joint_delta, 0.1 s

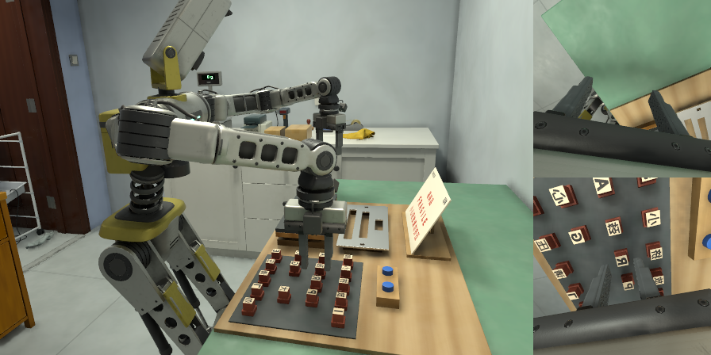R joints 106 59 -118 97 -83 75 -50, 454 -322 70, 0 0 -100, 100 -8 0, 33. L joints 86 60 -75 96 89 -102 80, 455 323 153, 0 0 -100, 70 -71 0, 80. Torso joints 377. Base. Camera 505 -1027 448, -19 94 -28, 98 18 -5

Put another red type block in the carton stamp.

R488498498498493488501500 L500499500499500500500500 B500500500
